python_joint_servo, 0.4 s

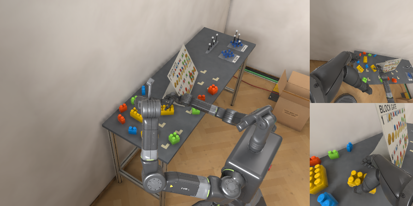R joints 41 28 -29 70 13 -54 87, 683 -311 89, 49 37 -79, 61 -80 0, 80, tips 15 -1 124, 21 94 125, 4 94 125, -12 95 122, -28 96 107. L joints 106 35 -38 81 88 -102 89, 467 147 635, 0 -82 -58, -93 -21 30, 96, tips 15 12 123, 21 -106 124, 4 -106 125, -13 -107 122, -28 -104 102. Torso joints 380. Base. Camera -62 863 1540, 40 -56 -72, -81 -58 0
right.servo_j([0.724, 0.489, -0.504, 1.220, 0.232, -0.946, 1.510])
right.gripper.move(0.080)
right.move_thumb(0.015, -0.001, 0.124)
right.move_index(0.021, 0.094, 0.125)
right.move_middle(0.004, 0.094, 0.125)
right.move_ring(-0.012, 0.095, 0.122)
right.move_little(-0.028, 0.096, 0.107)
left.servo_j([1.845, 0.608, -0.656, 1.409, 1.535, -1.788, 1.551])
left.gripper.move(0.096)
left.move_thumb(0.015, 0.012, 0.123)
left.move_index(0.021, -0.106, 0.124)
left.move_middle(0.004, -0.106, 0.125)
left.move_ring(-0.013, -0.107, 0.122)
left.move_little(-0.028, -0.104, 0.102)
torso.move(0.380)
base.move(0.000, 0.000, 0.000)

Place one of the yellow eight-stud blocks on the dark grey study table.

right.servo_j([0.668, 0.467, -0.504, 1.124, 0.208, -0.798, 1.498])
right.gripper.move(0.047)
right.move_thumb(0.015, 0.014, 0.124)
right.move_index(0.021, 0.078, 0.125)
right.move_middle(0.004, 0.079, 0.125)
right.move_ring(-0.012, 0.080, 0.122)
right.move_little(-0.027, 0.080, 0.109)
